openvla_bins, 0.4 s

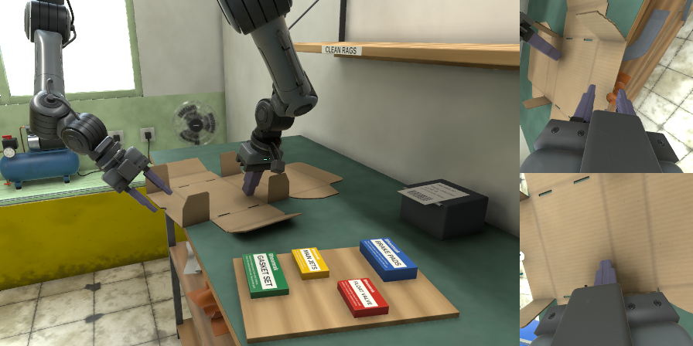R -28 39 975, -29 79 54, 83 -8 56, 0. L -227 58 900, 67 67 33, -61 74 -29, 40. Base. Camera 378, -1 -95 -32

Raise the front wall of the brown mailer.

128 132 129 128 128 128 0 140 134 123 137 144 128 109 128 128 128
